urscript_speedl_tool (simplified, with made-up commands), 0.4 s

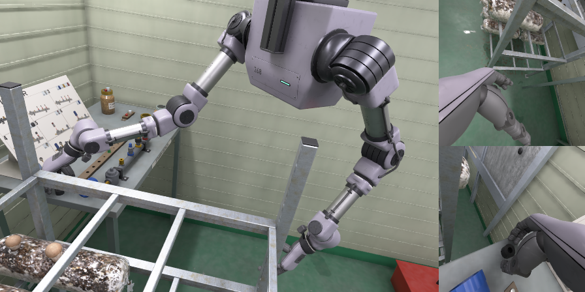R -466 644 753, 0 100 0, -90 0 -43, 44, tips 15 17 124, 23 76 125, 5 76 125, -11 40 66, -27 38 60. L 274 788 685, -68 44 58, 21 -64 74, 96, tips 15 12 123, 26 -105 124, 5 -106 125, -16 -106 122, -40 -102 103. Base. Camera 1546, 6 48 88, 99 -13 0

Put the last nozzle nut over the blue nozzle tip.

right: speedl(in_tool([0.000, 0.000, 0.011, 0.00, 0.00, 0.00]), a=5)
right: rq_move(142)
right: set_thumb([0.000, 0.005, 0.000])
right: set_index([0.000, -0.005, -0.001])
right: set_middle([0.000, -0.004, 0.001])
right: set_ring([0.000, 0.000, 0.000])
right: set_little([0.000, 0.000, 0.000])
left: speedl(in_tool([0.000, 0.000, 0.000, 0.00, 0.00, 0.00]), a=5)
left: rq_move(0)
left: set_thumb([0.000, 0.000, 0.000])
left: set_index([0.000, 0.000, 0.000])
left: set_middle([0.000, 0.000, 0.000])
left: set_ring([0.000, 0.000, 0.000])
left: set_little([0.000, 0.000, 0.000])
set_base([0.000, 0.000, 0.000])
